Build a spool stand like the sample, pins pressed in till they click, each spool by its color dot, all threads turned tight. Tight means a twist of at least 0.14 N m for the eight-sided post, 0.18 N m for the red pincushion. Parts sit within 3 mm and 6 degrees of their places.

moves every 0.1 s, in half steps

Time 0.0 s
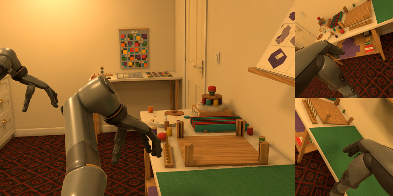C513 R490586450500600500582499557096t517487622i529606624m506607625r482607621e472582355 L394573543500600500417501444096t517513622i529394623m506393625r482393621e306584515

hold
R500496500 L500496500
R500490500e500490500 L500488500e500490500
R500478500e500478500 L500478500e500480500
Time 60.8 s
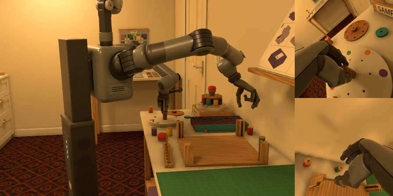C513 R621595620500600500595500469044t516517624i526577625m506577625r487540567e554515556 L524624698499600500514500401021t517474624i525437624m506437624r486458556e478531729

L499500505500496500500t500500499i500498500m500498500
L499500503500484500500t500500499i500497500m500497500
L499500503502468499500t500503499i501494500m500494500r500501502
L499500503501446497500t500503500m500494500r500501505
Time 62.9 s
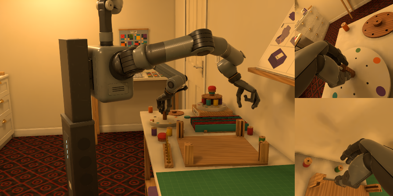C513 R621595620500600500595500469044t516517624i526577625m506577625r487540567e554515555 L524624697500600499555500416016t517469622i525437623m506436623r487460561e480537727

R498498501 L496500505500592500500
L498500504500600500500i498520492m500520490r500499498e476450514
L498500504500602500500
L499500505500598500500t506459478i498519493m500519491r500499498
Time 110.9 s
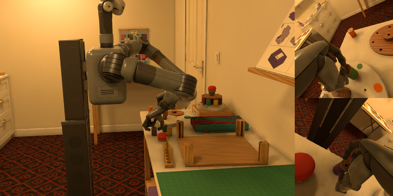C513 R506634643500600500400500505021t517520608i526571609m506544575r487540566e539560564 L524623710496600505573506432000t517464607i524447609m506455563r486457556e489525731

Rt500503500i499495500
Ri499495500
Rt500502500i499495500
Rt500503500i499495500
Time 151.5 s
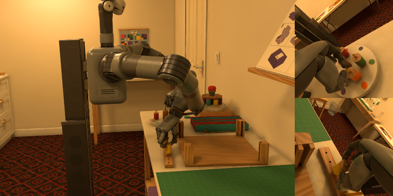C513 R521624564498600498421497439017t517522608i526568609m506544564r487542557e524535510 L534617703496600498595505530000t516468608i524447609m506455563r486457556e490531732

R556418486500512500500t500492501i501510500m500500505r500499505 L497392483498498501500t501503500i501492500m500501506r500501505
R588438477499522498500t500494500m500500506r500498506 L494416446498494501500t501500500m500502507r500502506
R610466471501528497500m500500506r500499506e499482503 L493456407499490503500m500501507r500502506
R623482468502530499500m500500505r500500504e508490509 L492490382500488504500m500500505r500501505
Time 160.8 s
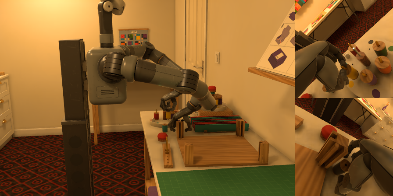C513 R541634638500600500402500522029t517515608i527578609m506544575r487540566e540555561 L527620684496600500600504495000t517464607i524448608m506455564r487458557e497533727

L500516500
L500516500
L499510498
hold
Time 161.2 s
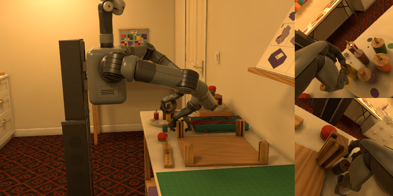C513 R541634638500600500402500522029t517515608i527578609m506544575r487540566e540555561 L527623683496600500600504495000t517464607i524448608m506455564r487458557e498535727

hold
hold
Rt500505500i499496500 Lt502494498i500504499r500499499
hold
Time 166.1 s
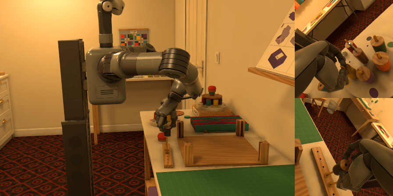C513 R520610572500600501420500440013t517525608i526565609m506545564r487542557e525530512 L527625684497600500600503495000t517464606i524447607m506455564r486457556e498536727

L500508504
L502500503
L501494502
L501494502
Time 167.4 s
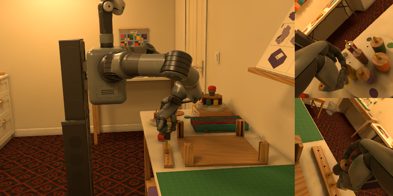C513 R520615572498600499420498440013t517525608i526565609m506545564r487542557e527533514 L527624684496600500600504495000t516464607i524448609m506455564r486457556e498535727

R499554498
R499560498
R499552498e510520513
R497540499 Le502490499
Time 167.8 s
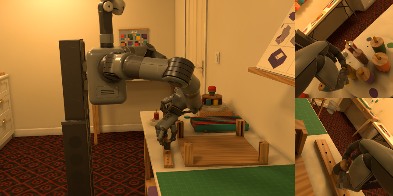C513 R520627572498600499420498440013t517525608i526565609m506545564r487542557e529539516 L527624684496600500600504495000t516463607i524448609m506455564r486457556e498535727

R500522500
hold
hold
R499502498500498500500t500503499i500494498r500501500 Lt502495498i500505498
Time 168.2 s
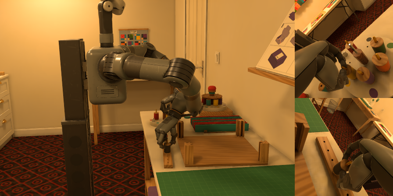C513 R520630572499600499420498440013t517526608i526565609m506545564r487542557e529540517 L527624684496600500600504495000t516464607i524448609m506455564r486457556e498534727

Rt500501500i500498500 L500498500500498500500t501498499i500502499
R500500500500498500500t500499500i500501500r500499500 Lt500501500i500499500
R500496500t500498500i500501500r500499500 L500494496500498500500t500501500
R500470500t500498500i500502500 L498488473500494500500t500502500i500498500
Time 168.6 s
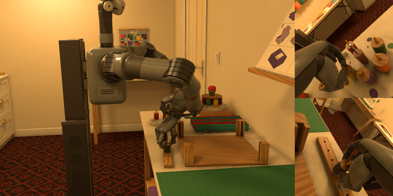C513 R520629572499600499421498439015t517524608i526567610m506545564r487542557e529540517 L527623684496600500600504496000t516465608i525446609m506455564r486457556e498534727

R506440499501502502500t500497500i500502500 L497480446500488500500t500503500i500498500
R532422495500510500500t501494500i501506499m500500502r500500502 L494480413501482502500t500506500i501492500m500501502r500501502
R560422493500520500500t501491500i501510499m500499505r500499505 L493482388499476503500t501504500m500501505r500502506
R593444490500534500500t501494500m500499507r500498506 L494482377499474503500m500500506r500502507
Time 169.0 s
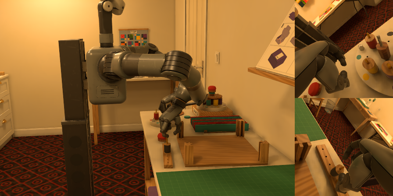C513 R526615571499600499417498445024t517518608i526573609m506544566r487541559e526532514 L526619667496600500599504509005t517469608i525440609m506456566r487458558e503536723

R619468487500544500500t500497500m500499507r500499506 L493482372499472503500m500500506r500502506
R629482483499548498500i500501500m500500505r500500505 L495482371498472501500m500500506r500501505
R630484485501548497500m500500503 L493482372498472501500e544512449
R625484485501546497500m500500502 L493482372498472501500m500500503e542510445
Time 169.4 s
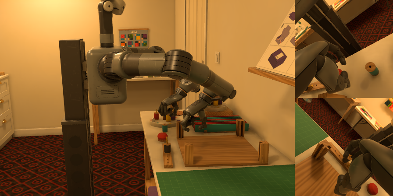C513 R552609568498600500403498476029t518515608i527578609m506543574r487540566e527532515 L525615639494600499596506529007t517470608i525438609m506456573r487460566e513539713

R621484486499544498500 L492482373498472501500e539516443
R601488490498536497500 L493482372497472502500e537512440
R574494492498528497500 L493484372497472502500
R539498496 L492484373498472501500
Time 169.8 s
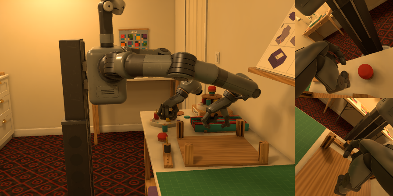C513 R572606566499600500400499501029t517515608i527578609m506543575r487540566e532535522 L524612615493600497589508545007t517470608i525438609m506456575r487460566e522542699

R512498497501504497500 L493480372498470501500
L492482371497470502500
L492486373496472500500
R498500501 L494506381497474499500
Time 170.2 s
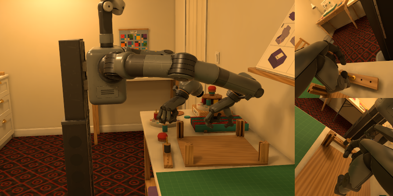C513 R575606566500600500400500505029t517515608i527578609m506543575r487540566e533535523 L522608585492600494576510565007t517470608i525438609m506456575r487460566e527543682

L496528396497476499500
L499548434497484499500
L499554470
R499500503 L501538495
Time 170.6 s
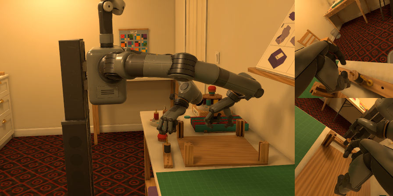C513 R575606566500600500400500505029t517515608i527578609m506543575r487540566e533535522 L521616569492599493568510573007t517470608i525438609m506456575r487460566e528549670

hold
hold
R500500500
R499500498 L499502498
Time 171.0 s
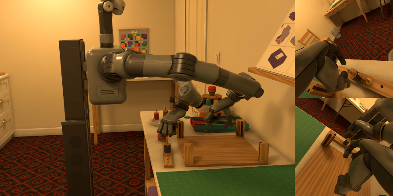C513 R575606566500600500400500505029t517515608i527578609m506543575r487540566e533535523 L521618569493599492568511573007t517470608i525438609m506456575r487460566e528550670

L497514499
R500500500 L496528498
L496532498
L499530498
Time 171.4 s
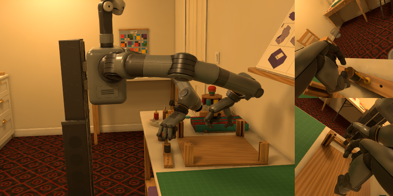C513 R575606566500600500400500505029t517515608i527578609m506543575r487540566e533535523 L521623569493599492568511573007t517470608i525438609m506456575r487460566e527553669

L500518500
hold
hold
hold
Lt500497500i500503500
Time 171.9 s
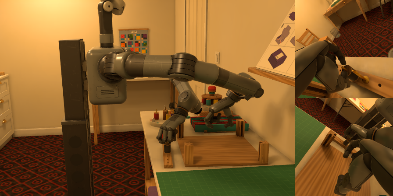C513 R575606566500600500400500505029t517515608i527578609m506543575r487540566e533535523 L521625569493599492568511573007t517470608i525438609m506456575r487460566e527554668

Lt500495500i500506500
L500500500
Lt500496500i500506500
Li500506500
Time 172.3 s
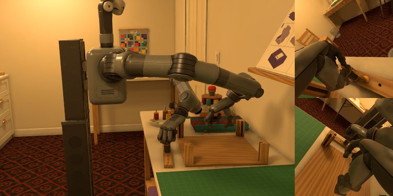C513 R575606566500600500400500505029t517515608i527578609m506543575r487540566e533535523 L521625569493599492568511573000t517465608i525445610m506456575r487460566e527554668

Lt500497500
Lt500500499i500501498
Lt501498498i500503497m500500498r500500499
Lt501495497i500505496m500500497r500500497
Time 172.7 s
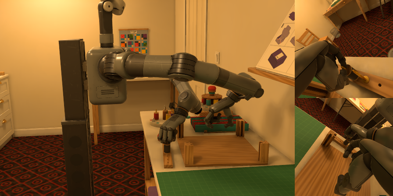C513 R575606566500600500400500505029t517515608i527578609m506543575r487540566e533535523 L521625569493599492568511573000t517465607i524447609m506456574r487460566e527554668

Lm500500497
L500496500t501494497i500505497m500500497r500500497
L500480500m500500497r500500497
R499500505500502500500 L500460500m500500497r500500497
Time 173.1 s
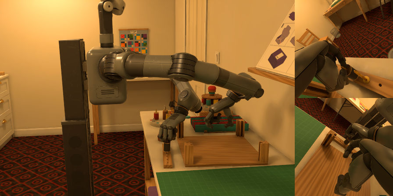C513 R576606566500600500400500505029t517515608i527578609m506543575r487540566e533535523 L521622569493599492568511573000t517464607i524448608m506456570r487460562e527553669

R489502529500506500500 L500436500m500500497r500500497
R479506560500512500500 L499414503
R471508590500518500500 L500396516t502494498m500500497r500499497
R464510613500522500500e517506529 L499394538500498500500
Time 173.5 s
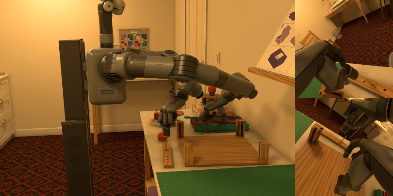C513 R571607580500600500401500515029t517515608i527578609m506543575r487540566e534537525 L521603571493599492568510573000t517464607i524448608m506456566r487459558e529543672

R461510624500526500500 L497426575500482500500m500500497
R460510627500526500500 L497468610500468500500r500499499
R460510627500526500500 L496496629499462503500
R458512628502526499500 L494504633499464503500
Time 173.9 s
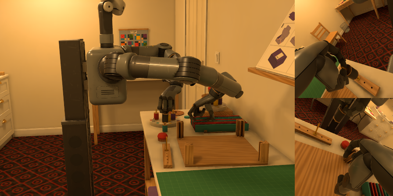C513 R562610607500600499406500533029t517515608i527578609m506543575r487540566e538539534 L520597594495599490549511586000t517464607i524448608m506456564r487458557e522534697

R459512625502526499500 L494508630501466502500
R460512622502526499500 L495508628501468502500
R461510620502524499500 L495508628501468502500
R460510622502524499500 L495508632500468500500
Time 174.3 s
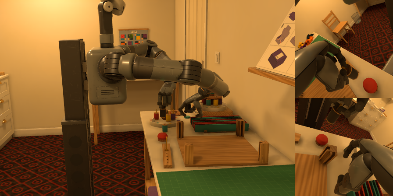C513 R553613633500600499413500550029t517515608i527578609m506543575r487540566e541543547 L519598622498599489527511596000t517464607i524448608m506456564r487458557e501531724

R461510624502526499500 L497508631500468500500
R461514624502526499500 L497508631501466502500
R464532613502524499500 L497508631503466501500
R470552596502522499500 L496508629503468501500
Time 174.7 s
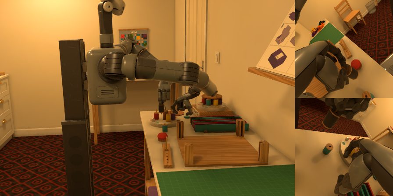C513 R544618658499600499424500565029t517515608i527578609m506543575r487540566e542547564 L518600650501599489502511599000t517464607i524448608m506456564r487458557e470526738

R481564559 L496508629501468502500
R493560525 L498508628501468502500
R500538504 L499508630502466499500
L496508629502466499500
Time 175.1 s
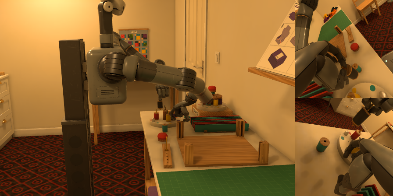C513 R543628664499600500426500568029t517515608i527578609m506543575r487540566e539554571 L517601678503599489478511597000t517464607i524448608m506456564r487458557e445516736

L495510628501464502500
L496516625501464502500e451484482
L498540605502472499500
L499564579502482499500
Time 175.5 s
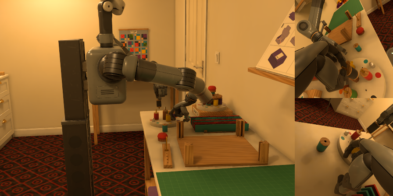C513 R543628664500600500426500567029t517515608i527578609m506543575r487540566e539554571 L516607703506599490456511589000t517464607i524448608m506456564r487458557e435513732

R500502500 L497572543
R502502499500502500500 L501558513
L500532500
hold
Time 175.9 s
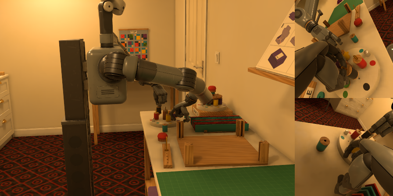C513 R543628664500600500427500568029t517515608i527578609m506543575r487540566e539554571 L516618706505599491455511589000t517464607i524448608m506456564r487458557e440516735

hold
hold
hold
hold
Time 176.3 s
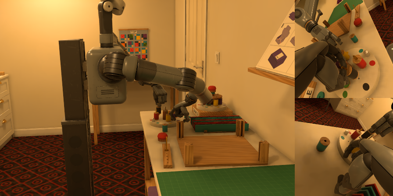C513 R543628664500600500427500568029t517515608i527578609m506543575r487540566e539554571 L516618706506599491455511589000t517464607i524448608m506456564r487458557e440516735

R499498498
L499500498
R497500499
hold
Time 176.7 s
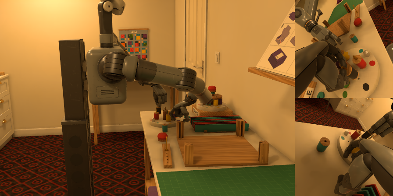C513 R543628664500600500427500568029t517515608i527578609m506543575r487540566e539554571 L516618706506599491455511589000t517464607i524448608m506456564r487458557e440516735

hold
hold
R477494492 L502500499501500502500
R449490483 L502500499504500502500
R423484478 L502502499506500503500t502494497i500505499m500499499r500499500
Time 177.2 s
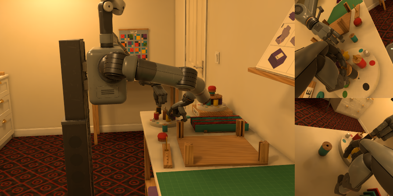C513 R538627662500600500427500568029t517515608i527578609m506543575r487540566e540553568 L516618706504600492455509589000t517464607i524448608m506456564r487458557e440516735

R409484474 L502502499506500503500
R426500480 L502502499504500502500
R455516487 L500502500504500502500
R481516495 L503502501505500504500
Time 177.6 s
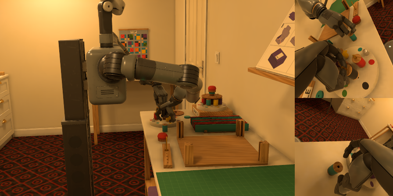C513 R522627658500600500427500568029t517515608i527578609m506543575r487540566e541550562 L516618706502600496454505589000t517464607i524448609m506455563r486457557e441516735

L503504501505500504500
L502510499
R499500498 L497518499
L498520501
